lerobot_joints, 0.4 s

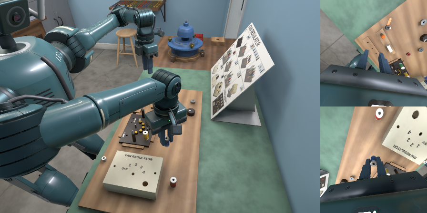R joints 113 16 -113 84 -66 77 -69, 492 -49 86, 0 0 -100, -77 -64 -1, 17. L joints 115 69 -95 123 108 -100 -82, 353 280 142, 0 -1 -100, 68 -73 1, 30. Torso joints 244. Base. Camera 560 -424 548, -17 74 -65, 98 20 -3
{"right_j1.pos": 113.1, "right_j2.pos": 16.2, "right_j3.pos": -112.8, "right_j4.pos": 84.2, "right_j5.pos": -65.9, "right_j6.pos": 77.2, "right_j7.pos": -69.2, "right_grip.pos": 15, "left_j1.pos": 114.9, "left_j2.pos": 69.2, "left_j3.pos": -95.5, "left_j4.pos": 122.9, "left_j5.pos": 107.5, "left_j6.pos": -99.7, "left_j7.pos": -82.4, "left_grip.pos": 27, "t1.pos": 244.1, "forward.pos": 0.0, "left.pos": 0.0, "turn_left.pos": 0.0}

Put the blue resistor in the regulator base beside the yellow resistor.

{"right_j1.pos": 117.4, "right_j2.pos": 10.8, "right_j3.pos": -110.0, "right_j4.pos": 93.1, "right_j5.pos": -63.0, "right_j6.pos": 75.5, "right_j7.pos": -56.1, "right_grip.pos": 13, "left_j1.pos": 115.0, "left_j2.pos": 69.2, "left_j3.pos": -95.5, "left_j4.pos": 122.9, "left_j5.pos": 107.6, "left_j6.pos": -99.7, "left_j7.pos": -82.4, "left_grip.pos": 27, "t1.pos": 243.7, "forward.pos": -0.2, "left.pos": 0.0, "turn_left.pos": 0.0}
